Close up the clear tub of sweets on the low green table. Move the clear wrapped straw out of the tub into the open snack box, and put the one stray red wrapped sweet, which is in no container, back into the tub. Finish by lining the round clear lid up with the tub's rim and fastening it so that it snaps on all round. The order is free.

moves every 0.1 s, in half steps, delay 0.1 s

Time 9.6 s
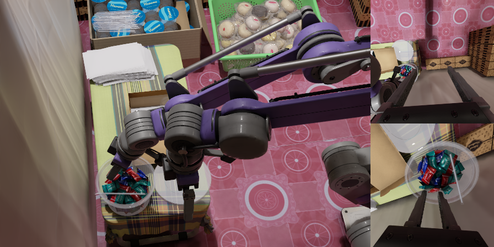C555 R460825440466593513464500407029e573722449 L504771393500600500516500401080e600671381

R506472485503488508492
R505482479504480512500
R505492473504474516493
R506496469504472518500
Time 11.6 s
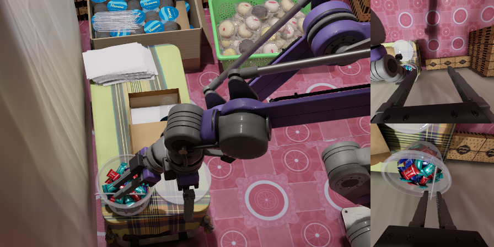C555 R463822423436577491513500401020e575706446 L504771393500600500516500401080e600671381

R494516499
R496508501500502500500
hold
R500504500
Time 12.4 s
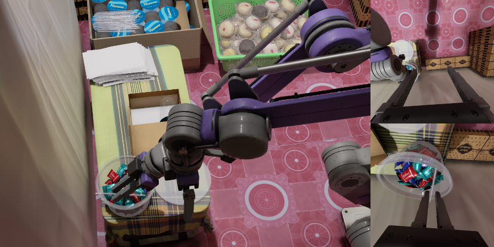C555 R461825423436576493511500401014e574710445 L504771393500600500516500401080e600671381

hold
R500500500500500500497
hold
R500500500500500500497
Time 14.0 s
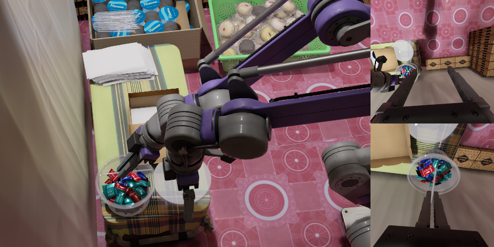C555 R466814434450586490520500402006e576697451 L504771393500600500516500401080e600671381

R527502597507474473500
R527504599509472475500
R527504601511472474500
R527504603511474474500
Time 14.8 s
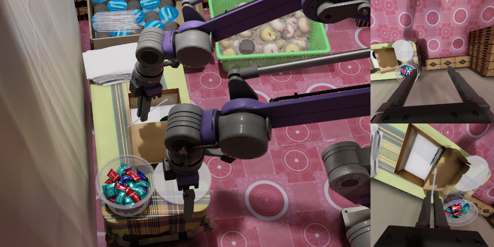C555 R478815477488599491556500417006e574701470 L504771393500600500516500401080e600671381

R514528565509488489500
R511528555507492493500
R507522537503496496500
R503516524502498498500
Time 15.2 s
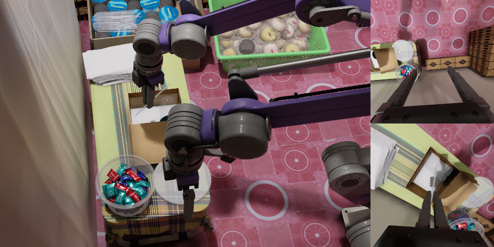C555 R481821490495600496562500422006e573709475 L504771393500600500516500401080e600671381

R501508510
hold
R500500500
hold
R500502500
R500508500500498500500
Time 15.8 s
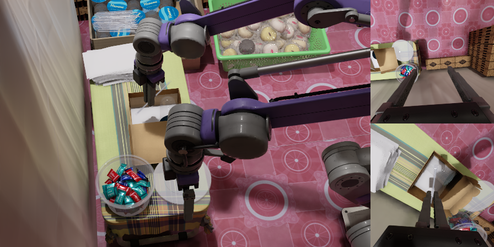C555 R481823492496600497563500422006e573711476 L504771393500600500516500401080e600671381

R498516500500496500500
R498532500498494502500
R498546498498490502500
R498552500498490502500
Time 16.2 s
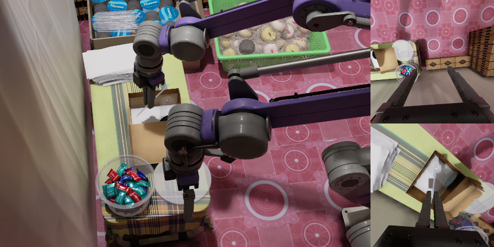C555 R481828492495600496566500424006e572718477 L504771393500600500516500401080e600671381

R498550500498492502500
R498542500498494502500
R498534500
R498524500
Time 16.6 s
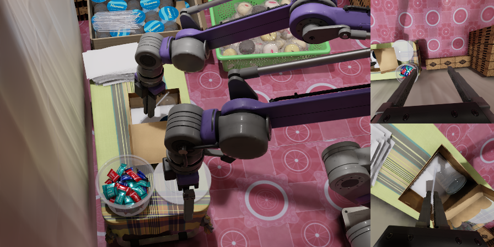C555 R480837492494600494570500428006e573725478 L504771393500600500516500401080e600671381

R500514500500500500512
hold
hold
hold
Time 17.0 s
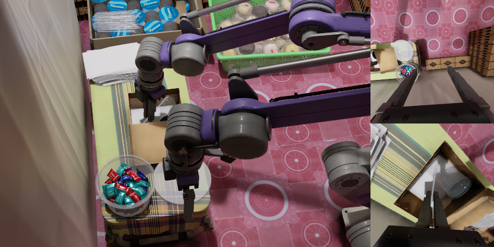C555 R480841492494600494570500428013e573730478 L504771393500600500516500401080e600671381

hold
hold
hold
R500492500 L500500500500528500460
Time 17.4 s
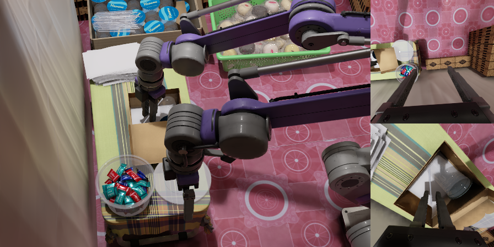C555 R480841492494600494570500428018e573729478 L504771393500600500516500401080e600671381

R500482500 L500500500500558500460
R502466500 L500500500500582500460
R504454499 L500500500500598500460
R506444499 L500500500500606500460
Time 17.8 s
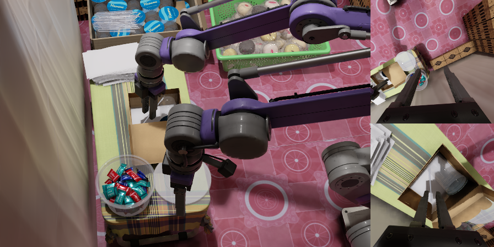C555 R481835492494600494570500428018e573725478 L504771393500600500469500405053e600671381

R508440497500498500500 L500500500500606500460
R515446494 L500500500500596500460
R523454487498498500506 L500502500500582502500
R532466482496496502500 L497510504497560508500
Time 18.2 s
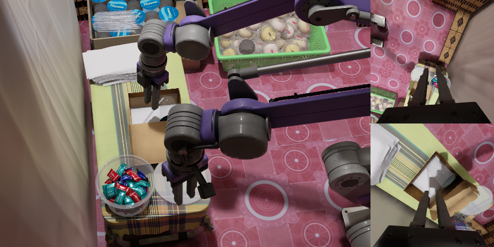C555 R484822490494600494571500429019e573706476 L504772393500600500409500458004e600671381

R541478477496494502500 L493520509496540515500
R551488469496494502500 L490540519498532518500
R556494465496494502500 L485560526498530518500
R558498464496494502500 L484570532498528518500
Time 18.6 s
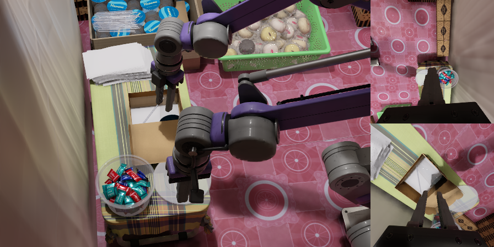C555 R493819485492599491573500432024e576696475 L502778395489599500402489482000e601670381

R558500464494492503500 L484572534500528518500
R560502464495492505500 L484574534503530520500
R560502464494494503500 L484574536505530520500
R554506465496494502500 L484572536504528518500
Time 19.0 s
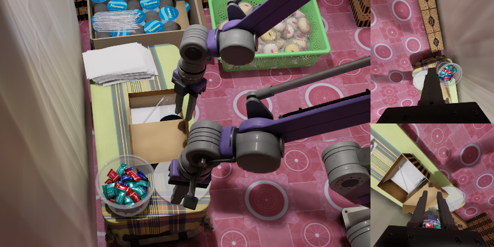C555 R506819477489599487577501436024e579686472 L499794403475597504403475503000e598676384

R546512468496494502500 L484572536504528518500
R539520471496496501500 L484574536506528517500
R529526474496496501500 L486574536508528517500
R519536477 L486572536508528517500
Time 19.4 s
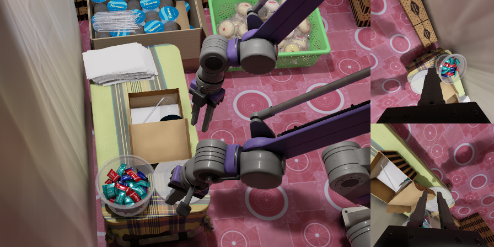C555 R515822470488598484579500439024e580683470 L496810411465592515410462522000e593686386

R512542480 L487572538508528517500
R504548483 L487572538510528515500
R500552486 L487572538512528513500
R498550488 L488570536510524513500
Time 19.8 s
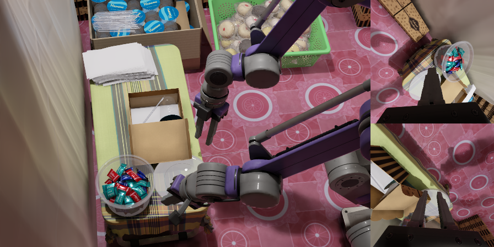C555 R517832466487598483580500439024e577689468 L493826419458586529422450537000e588700387

R499542490 L490562532509520511500
R499530492 L493546523507516507500
R499518494 L496530515505510505500
L499514508
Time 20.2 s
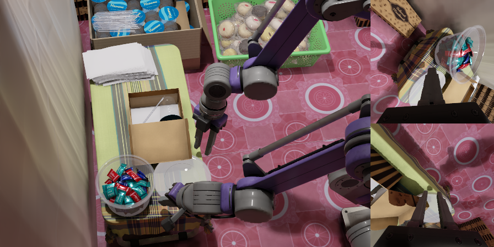C555 R517840464488598483580500439024e574697468 L491838425457581540431442544000e586716387

R500502500
hold
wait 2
R500504500 L498504500
R500508498 L496508502500502500500
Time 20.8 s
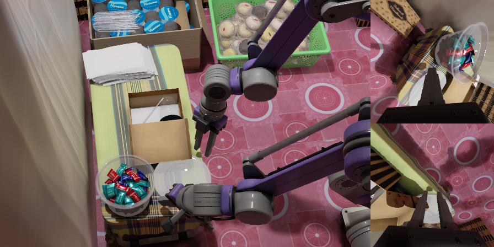C555 R517841464488598483580500439024e574699467 L490840426457581541432441544000e586719387

R500518498 L493516507
R498524498 L489522509
R496520497 L489520511
R495514495 L493516511
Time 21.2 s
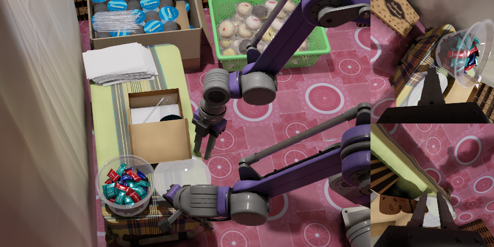C555 R517844464488598483580500439024e573702467 L489843428457581541433441545000e586723388

R495508495 L499508508
R495502495 L503504506
R498500496 L505500505
R499500496
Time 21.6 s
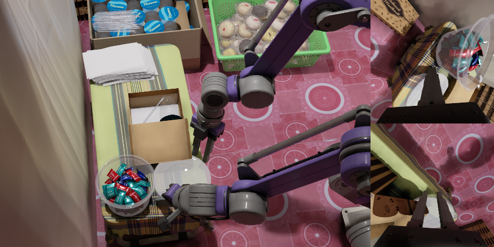C555 R516846462488598483580500439024e573704467 L489845429457581541433441545000e586726389

hold
R498500498
hold
hold
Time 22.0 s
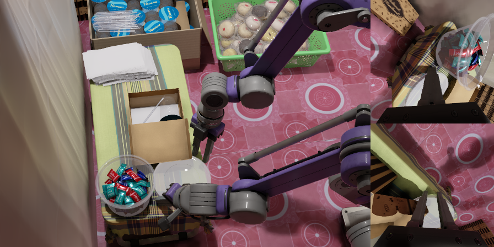C555 R516846462488598484580500440024e573704467 L489845429457581541433441545000e586726389

R503500494 L506500497
R506500485 L509500489
R513500472 L515500478
R517500461 L520500467
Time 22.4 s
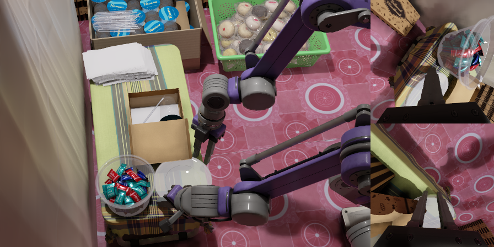C555 R517846461488598484580500440024e573704466 L490845427457580541433441545000e586725388

R521496457 L523496463
R521492459 L523492463
R516480466498498500500 L520480469500498498500
R509464477500496500500 L517464478500496498500
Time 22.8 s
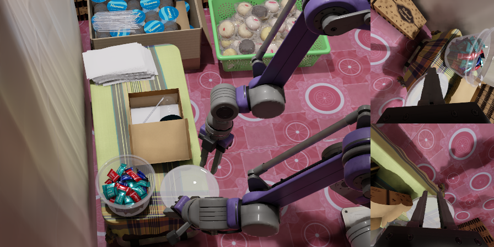C555 R522844452488598483580500440024e574700461 L495843419457581540432441544000e585718384

R503444490500494500500 L513444488502494500500
R498430498498492502500 L510430497502494500500
R494426503498492502500 L508426501500492500500
R492426503500492500500 L504426501500492500500
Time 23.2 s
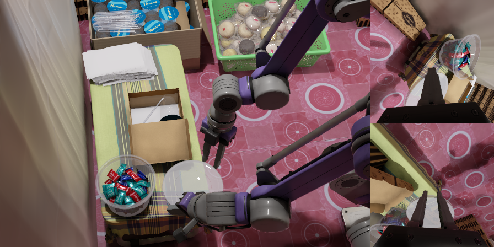C555 R522832451488598483583500444024e577691460 L497831417455581539430441541000e586708383

R482434502500492500500 L496434501500492500500
R470446502498490500500 L486446500502490498500
R452464502498488500500 L469462498502490498500
R438478502498488502500 L455478498500488500500
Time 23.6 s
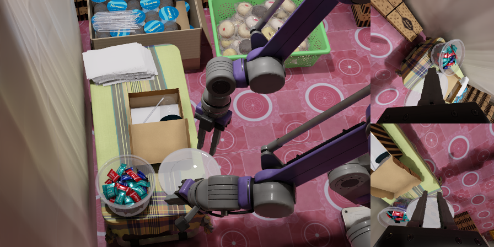C555 R517819452490598482587500450024e581680461 L494818416453581535427442536000e589695383

R424490502498488502500 L443490495500488500500
R415498501498488502500 L435498494502488500500
R411502499500486500500 L433502495502486500500
R411502499500486500500 L433502495500486500500
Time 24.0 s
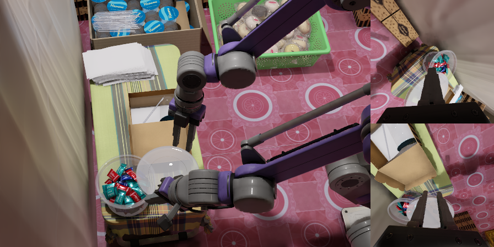C555 R501817453492598481591500459024e579685462 L482816415450581531424442529000e588699384

R413502499498488502500 L433502496500486502500
R415504499498488502500 L437502496502486502500
R427506497498488502500 L445504497502488500500
R441508497498490502500 L453506498500490500500
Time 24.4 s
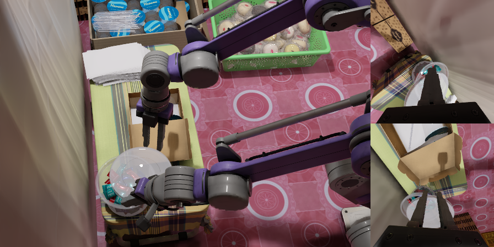C555 R483818453494598481595499468024e574700463 L468817413447581525422442521000e586709385

R455510498 L466508500
R469512498500498502500 L478510501502496502500
R483510496500498502500 L488510500
R492506497498498502500 L494506501500498500500
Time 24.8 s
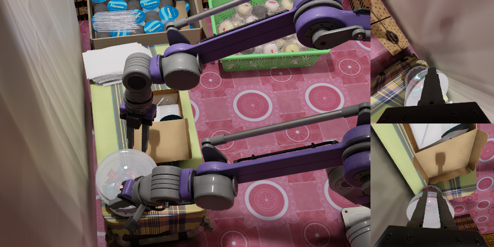C555 R475820453495598481596500472024e572713464 L461819413446581523421441518000e586720386

R496502497
hold
hold
R498504498 L498502502
R498508498 L498506502
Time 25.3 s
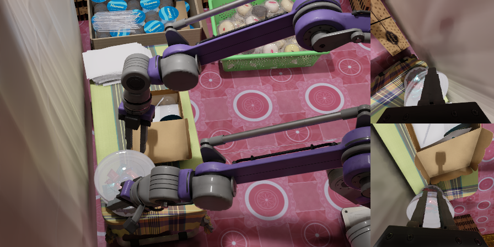C555 R474821453494598480596500472024e571716464 L461820412445581522421442517000e586722386

R498510498 L498510502
R500510498 L500510502
R500510498 L500510502
R500510498 L500510502
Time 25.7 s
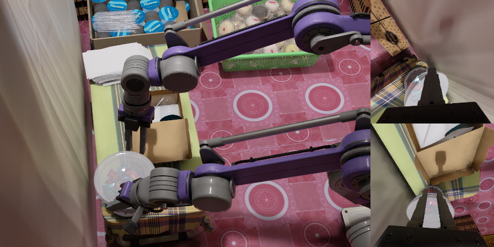C555 R474822453494598480596500472024e571718464 L460821412445581522421442517000e586724386

R499508496 L500508502
R499506496 L500504502
hold
hold
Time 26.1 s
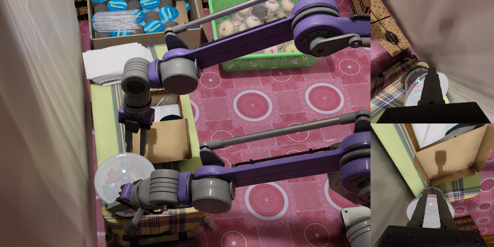C555 R474824453494598480596500472024e571719464 L460823412445581522421442517000e586726386

hold
hold
hold
hold
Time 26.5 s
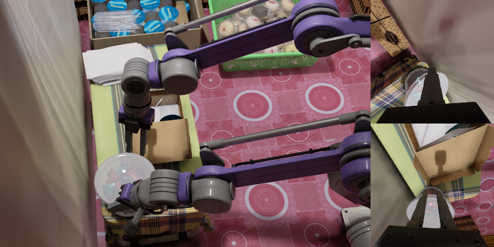C555 R474824453494598480596500472024e571719464 L460823412445581522421442517000e586726386

hold
hold
hold
hold
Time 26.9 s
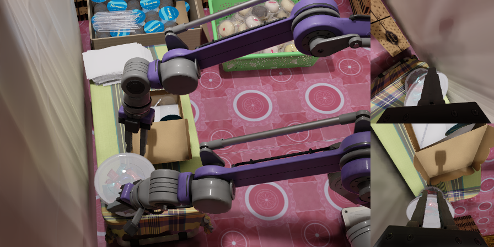C555 R474824453494598480596500472024e571719464 L460823412445581522421442517000e586726386

hold
hold
hold
hold
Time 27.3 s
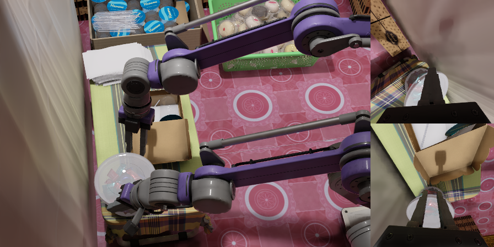C555 R474824453494598480596500472024e571719464 L460823412445581522421442517000e586726386

hold
hold
hold
hold
